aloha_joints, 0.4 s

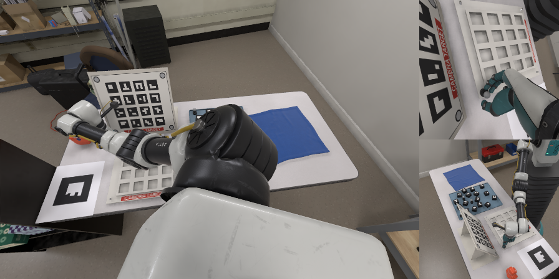R joints 44 10 44 10 -97 -160, 546 -357 52, 42 -21 -88, -79 40 -47, 26, tips 15 27 124, 24 67 125, 6 67 125, -10 40 66, -21 39 60. Torso joints 415. Base. Head -75 57. Camera 14 -71 724, 13 -52 -84, -97 -26 1
[0.776, 0.176, 0.776, 0.182, -1.698, -2.797, 0.27, 0.015, 0.027, 0.124, 0.024, 0.067, 0.125, 0.006, 0.067, 0.125, -0.010, 0.040, 0.066, -0.021, 0.039, 0.060, 0.415, 0.000, 0.000, 0.000, -1.309, 0.995]

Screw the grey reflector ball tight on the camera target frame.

[0.769, 0.174, 0.785, 0.164, -1.707, -2.917, 0.27, 0.015, 0.027, 0.124, 0.024, 0.067, 0.126, 0.007, 0.067, 0.126, -0.010, 0.040, 0.066, -0.021, 0.039, 0.060, 0.415, 0.000, 0.000, 0.000, -1.307, 0.995]
